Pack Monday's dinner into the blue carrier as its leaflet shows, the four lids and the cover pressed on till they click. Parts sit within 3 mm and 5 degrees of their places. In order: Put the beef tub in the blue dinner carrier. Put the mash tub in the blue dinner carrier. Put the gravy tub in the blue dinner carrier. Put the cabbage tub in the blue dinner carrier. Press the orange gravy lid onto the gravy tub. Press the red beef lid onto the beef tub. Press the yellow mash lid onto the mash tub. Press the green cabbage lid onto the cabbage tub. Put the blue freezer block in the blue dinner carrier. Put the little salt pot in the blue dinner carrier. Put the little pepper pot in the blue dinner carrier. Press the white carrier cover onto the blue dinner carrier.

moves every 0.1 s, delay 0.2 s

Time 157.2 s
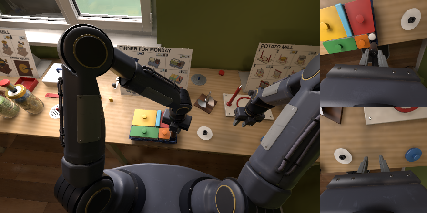C556 R599675340500600500600500491032e583549302 L517664326499600500594501466025e463550318 E505557

hold
hold
hold
L498499500
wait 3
L499502498
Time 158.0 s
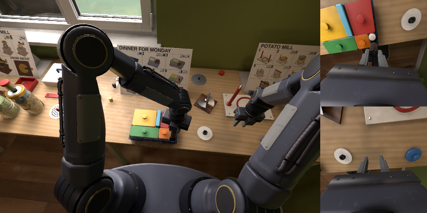C556 R599675340500600500600500491032e583549302 L517664326499600500594501466025e462550318 E505557

L500504498
L500507498
L500510499e503507507
L499511499
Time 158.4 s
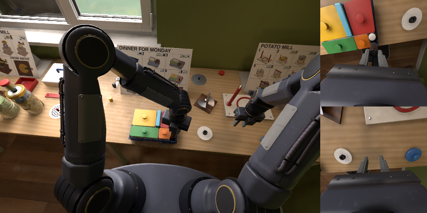C556 R599675340500600500600500491032e583549303 L517666326499600500594501466025e464551319 E505557

L499510499
L498510500
L497510501
L497511501
